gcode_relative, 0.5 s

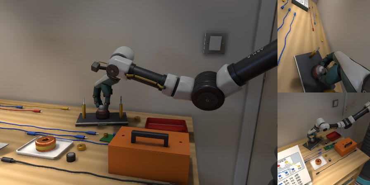R 570 -553 887, 1 0 -100, 67 -74 0, 29, tips 15 25 125, 24 69 126, 7 68 126, -10 40 65, -21 39 59. Base. Camera 454 262 1138, -4 -97 -23, -100 3 3

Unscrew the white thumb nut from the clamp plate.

G91 G1 X0.0 Y-0.1 Z0.2 A-0.3 B0.1 C-42.3 S28.4
M100 (index) -1.0 -0.8 0.0
M100 (ring) 0.1 1.1 1.3
